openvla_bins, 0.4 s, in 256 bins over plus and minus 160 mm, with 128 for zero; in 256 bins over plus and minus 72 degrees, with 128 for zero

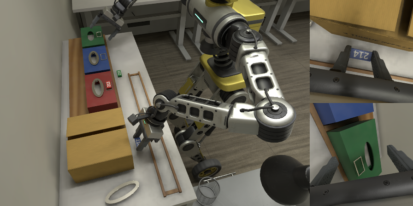R -281 -373 1149, -68 61 40, -68 -34 -65, 104. L -59 138 780, -44 69 57, -27 -71 65, 43. Base. Camera 711, 0 -68 -74

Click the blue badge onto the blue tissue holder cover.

128 128 128 128 128 128 241 113 67 176 126 152 142 76 128 128 128
